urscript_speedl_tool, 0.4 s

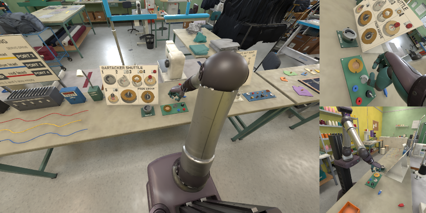R 107 580 538, 0 100 -1, -79 1 62, 5, tips 18 31 105, 19 59 106, 6 43 72, -10 40 64, -21 39 58. Camera 675, 0 78 63, 100 0 0

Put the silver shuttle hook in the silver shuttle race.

speedl(in_tool([-0.030, -0.017, 0.102, -0.01, 0.00, -0.35]), a=5)
rq_move(235)
set_thumb([0.001, 0.004, -0.001])
set_index([0.000, 0.002, 0.000])
set_middle([0.000, -0.002, 0.001])
set_ring([0.001, 0.000, 0.001])
set_little([-0.001, 0.001, 0.002])
